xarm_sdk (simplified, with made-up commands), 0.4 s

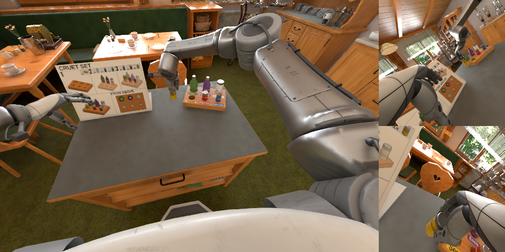R 774 -18 917, 2 0 -100, 98 -20 3, 35, tips 14 25 134, 25 76 136, 6 76 135, -11 71 132. L 554 360 1004, 35 -24 -90, -75 51 -43, 104, tips 9 10 133, 25 -113 134, 6 -113 135, -11 -113 131. Base. Camera 130 -10 1383, 61 -10 -79, -17 -99 0
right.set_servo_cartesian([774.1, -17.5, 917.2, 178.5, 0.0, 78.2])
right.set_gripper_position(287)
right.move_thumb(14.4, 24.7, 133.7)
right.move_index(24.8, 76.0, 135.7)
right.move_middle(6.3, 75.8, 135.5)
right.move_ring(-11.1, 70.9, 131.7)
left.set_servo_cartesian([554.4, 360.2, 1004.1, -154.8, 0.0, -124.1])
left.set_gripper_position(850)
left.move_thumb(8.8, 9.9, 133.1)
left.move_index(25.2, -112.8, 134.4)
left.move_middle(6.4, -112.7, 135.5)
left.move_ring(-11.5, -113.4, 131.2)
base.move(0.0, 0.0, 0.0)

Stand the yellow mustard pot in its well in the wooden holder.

right.set_servo_cartesian([771.2, -63.7, 923.3, 178.5, -0.1, 73.3])
right.set_gripper_position(164)
right.move_thumb(14.3, 34.2, 132.0)
right.move_index(24.1, 70.1, 134.6)
right.move_middle(6.3, 72.6, 134.4)
right.move_ring(-11.1, 70.8, 131.8)
left.set_servo_cartesian([554.7, 360.6, 1003.8, -154.8, 0.0, -124.1])
left.move_thumb(8.6, 10.5, 132.9)
left.move_index(25.3, -113.6, 134.5)
left.move_ring(-11.5, -113.9, 130.7)
